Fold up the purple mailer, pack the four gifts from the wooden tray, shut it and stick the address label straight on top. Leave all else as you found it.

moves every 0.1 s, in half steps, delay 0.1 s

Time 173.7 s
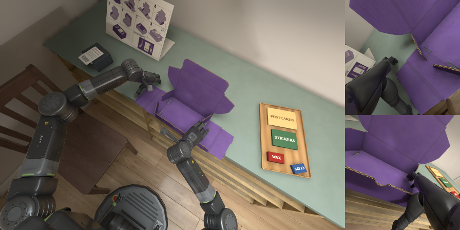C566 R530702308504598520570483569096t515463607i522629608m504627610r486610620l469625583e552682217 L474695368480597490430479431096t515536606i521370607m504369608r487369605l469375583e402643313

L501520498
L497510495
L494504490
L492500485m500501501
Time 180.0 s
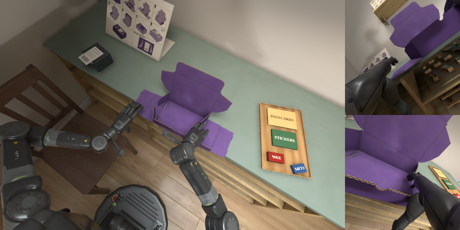C566 R530701306501599517566486574096t515463607i522628608m505628611r485608620l469625583e554681216 L461707331540574554455567441096t515536606i521371607m504370608r487369605l469375583e355665293

hold
hold
R501510496496498507500 L500514484508498494500
R501516496493498510500 L502528469518496486500
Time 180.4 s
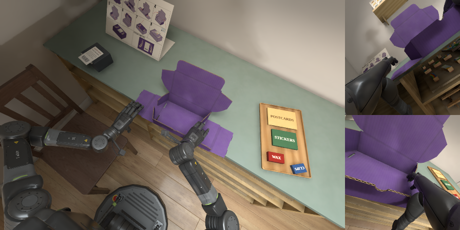C566 R530700306502598517566486574096t515463607i522628608m505627611r484604622l469625583e554681216 L461707331540574554455567441096t515536606i521371607m504370608r487369605l469375583e355665293

R504522495493498510500 L505538460521494483500
R504528495492498512500r499493502 L506538462522494481500
R504530495r499494502 L510546465522494481500
R503530497 L508536477514496487500
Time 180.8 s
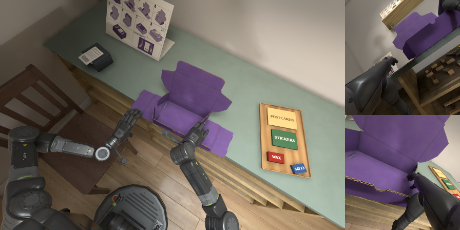C566 R530700306499599517566488574096t515463607i522628608m505628611r485606621l469625583e554681216 L462713325546561564465579450096t515536606i521371607m504370608r487369605l469375583e358675290

hold
R504502501499500502500 L502492507498500501500
hold
L501494502
